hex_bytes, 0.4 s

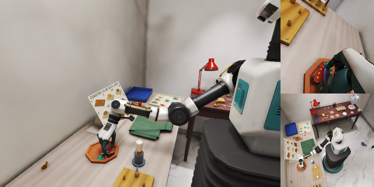R -146 546 646, 0 100 -1, -52 0 -85, 22, tips 15 20 124, 15 71 125, 6 44 65, -10 42 58, -22 41 52. Base. Camera 588, 1 34 94, 100 -4 0

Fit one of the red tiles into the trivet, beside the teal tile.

80680986A800800800EC7800800800800800800800800800800800800800800800800800800
